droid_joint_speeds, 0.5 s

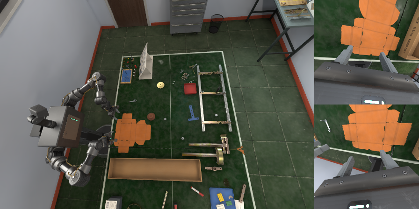R joints 110 25 -105 114 -55 15 -8, 474 -65 290, -1 37 -93, 19 -91 -37, 77. L joints 105 35 -98 123 -71 0 -4, 485 159 269, 18 -22 -96, -6 -97 22, 79. Torso joints 756. Base. Camera 1055 -253 1584, -10 37 -93, 99 0 -10

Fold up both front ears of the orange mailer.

[-0.41, -0.22, -0.30, 0.14, -0.12, -0.59, 0.51, 0.35, -0.44, -0.18, -0.26, -0.04, 0.03, -0.35, 0.19, 0.33, -0.002, 0.000, 0.000, 0.000]
